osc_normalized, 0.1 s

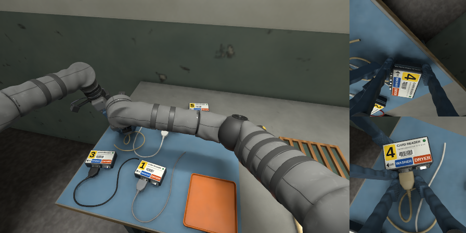R 636 83 885, 53 9 -85, 18 -98 1, 30. L 695 131 887, 5 -25 -97, 98 19 0, 59. Camera 101 -17 1432, 71 -15 -68, -20 -98 0

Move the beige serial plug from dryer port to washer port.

[-0.006, 0.000, -0.003, 0.003, 0.007, 0.000, 0.99, 0.000, 0.000, 0.000, 0.000, 0.000, 0.000, 0.20]
